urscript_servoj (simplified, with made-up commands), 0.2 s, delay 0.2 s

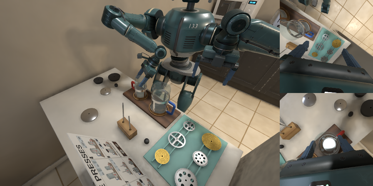R joints 108 14 -119 130 -106 92 158, 349 -121 945, 41 -38 -83, -68 -73 0, 74. L joints 102 59 -76 123 -71 107 -107, 348 228 1108, 0 0 -100, -10 99 0, 110. Torso joints 406. Base. Camera 862 226 1424, -61 -40 -68, -55 83 0
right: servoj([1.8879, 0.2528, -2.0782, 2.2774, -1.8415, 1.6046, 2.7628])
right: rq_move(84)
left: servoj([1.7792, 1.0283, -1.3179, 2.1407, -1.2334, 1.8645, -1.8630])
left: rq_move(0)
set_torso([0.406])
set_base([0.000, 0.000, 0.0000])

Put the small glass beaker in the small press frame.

right: servoj([1.8645, 0.2432, -2.0979, 2.2714, -1.8689, 1.5993, 2.7787])
right: rq_move(98)
set_base([0.000, 0.000, 0.0002])
